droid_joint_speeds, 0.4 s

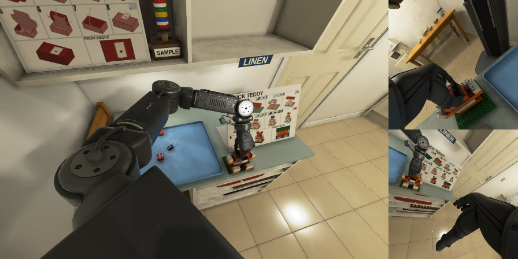R joints 5 98 28 142 101 -72 35, 352 -241 366, 0 0 -100, 92 39 0, 81, tips 13 -10 103, 18 89 104, 3 90 105, -11 90 102, -24 88 86. L joints 78 40 -94 87 119 -72 -85, 464 115 108, 0 0 -100, 56 83 0, 19, tips 13 -18 104, 13 -60 105, 6 -38 53, -8 -35 47, -18 -35 43. Torso joints 704. Base. Head 43 49. Camera 111 53 611, 48 45 -75, 68 -73 0

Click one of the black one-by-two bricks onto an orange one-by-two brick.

[0.00, -0.01, -0.01, 0.01, -0.02, 0.00, 0.01, 0.00, 0.000, 0.000, 0.000, 0.000, 0.000, 0.000, 0.000, 0.000, 0.000, 0.000, 0.000, 0.000, 0.000, 0.000, 0.000, 0.12, 0.10, -0.01, 0.13, 0.06, 0.00, 0.12, 0.63, 0.000, 0.019, 0.000, 0.000, -0.020, 0.001, 0.000, -0.001, 0.012, 0.000, 0.002, 0.007, -0.001, 0.002, 0.012, 0.005, 0.000, 0.000, 0.000, 0.00, 0.00]
